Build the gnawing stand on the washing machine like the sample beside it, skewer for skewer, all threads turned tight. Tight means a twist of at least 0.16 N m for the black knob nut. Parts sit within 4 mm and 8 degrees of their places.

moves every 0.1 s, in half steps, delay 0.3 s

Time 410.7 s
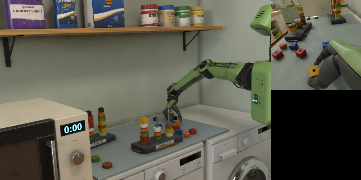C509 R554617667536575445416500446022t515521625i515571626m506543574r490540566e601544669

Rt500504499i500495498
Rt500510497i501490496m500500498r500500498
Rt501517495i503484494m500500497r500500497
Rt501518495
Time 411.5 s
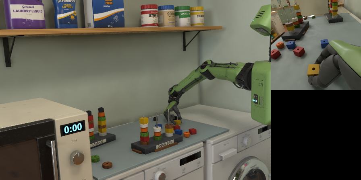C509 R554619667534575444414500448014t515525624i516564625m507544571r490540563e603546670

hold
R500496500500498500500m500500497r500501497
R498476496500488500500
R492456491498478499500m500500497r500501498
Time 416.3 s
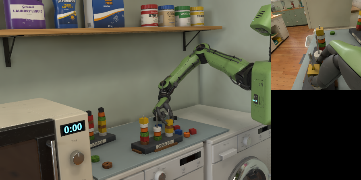C509 R535598599536574443415500447015t515525624i516564625m507545563r490543556e592522662

R500500500
R500500500500500500500
hold
hold
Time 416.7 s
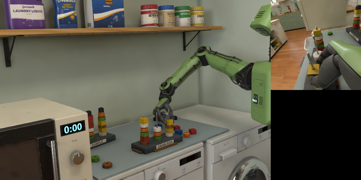C509 R535598599535570438413500451015t515525624i516564625m507545563r490543556e594525664

hold
Rt501509498i501492498
Rt501500500i500499500
Rt500498500i500501500
R500498500t499497500i500502500
R498480499500494500500t499497500i500504500
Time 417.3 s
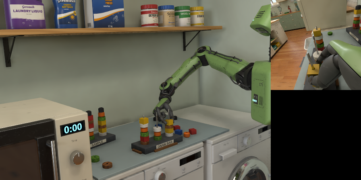C509 R535598599535570438413500451015t515525624i516564625m507545563r490543556e594525664

R498462499500490500500t500492500i500511500m500499503r500499502
R497460503500490500500i500511500m500499506r500498506
R497468510499492502500t500495500i500509500r500497507
R493480523496494505500m500500506r500498507
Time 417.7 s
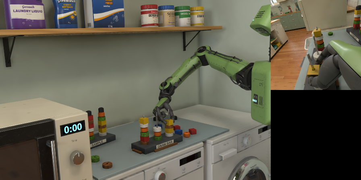C509 R535596599536570439414500449019t515522624i515567625m507545563r490543556e594524664

R490494539495498506500m500500506
R490514549495502506500r500500503
R491534553498506506500
R492550549502508507500
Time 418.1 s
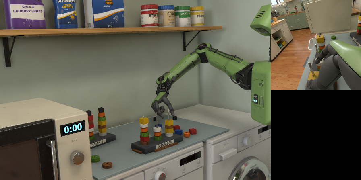C509 R534590602539570440417498444031t515515624i515578625m507544569r490540563e594522663

R493558544505510507500
R497552534505510507500
R498538524506508505500
R500522513
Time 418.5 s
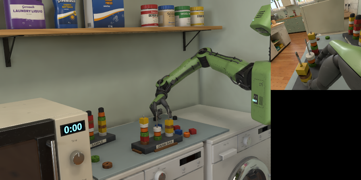C509 R532596613533571438416493447032t515515624i515579625m507543574r490540566e596529666

R499506504
hold
hold
hold
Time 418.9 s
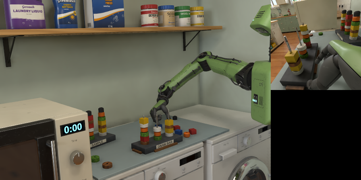C509 R531605619527574438413491451032t515515624i515579625m507543574r490540566e598533667

R501494498e500494500
R501482498e500482500
R500468500e500468500
R500456500e500460500
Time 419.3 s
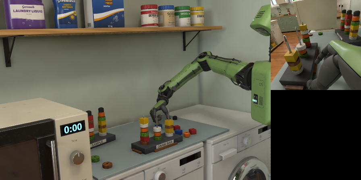C509 R531605619527574438413491451032t515515624i515579625m507543574r490540566e597533667

R501446498e500454500
R501446498e500454500
R501450498e500454500
R503454500e500456500
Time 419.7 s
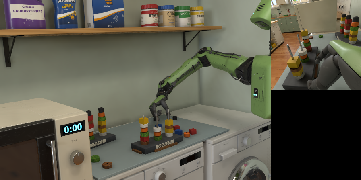C509 R531597619527574438413491451032t515515624i515579625m507543574r490540566e597527667

R503454500e500456500
R503452500e500456500
R503452500e500456500
R503454500e500456500
